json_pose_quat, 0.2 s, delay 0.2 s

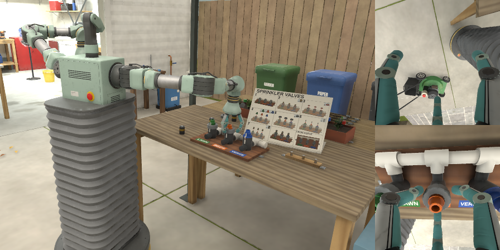R 348 -616 97, 1 6 -100, -74 -67 -4, 65, tips 0 -40 146, 35 20 147, -35 20 146. L 333 385 313, 0 0 -100, 0 -100 0, 142, tips 0 82 147, 71 -41 147, -71 -41 147. Base. Camera -1131 -1144 644, 84 44 -32, 47 -88 2
{"right": {"position": [0.348, -0.616, 0.097], "rotation": [0.027, -0.914, 0.404, 0.009], "gripper": 0.065, "thumb": [0.000, -0.040, 0.146], "index": [0.035, 0.020, 0.147], "middle": [-0.035, 0.020, 0.146]}, "left": {"position": [0.333, 0.385, 0.313], "rotation": [0.000, 1.000, 0.000, -0.001], "gripper": 0.142, "thumb": [0.000, 0.082, 0.147], "index": [0.071, -0.041, 0.147], "middle": [-0.071, -0.041, 0.147]}, "base": [0.000, 0.000, 0.000]}

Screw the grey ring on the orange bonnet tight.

{"right": {"position": [0.348, -0.615, 0.096], "rotation": [0.028, -0.992, -0.120, -0.004], "middle": [-0.034, 0.020, 0.146]}, "left": {"position": [0.333, 0.384, 0.314]}}
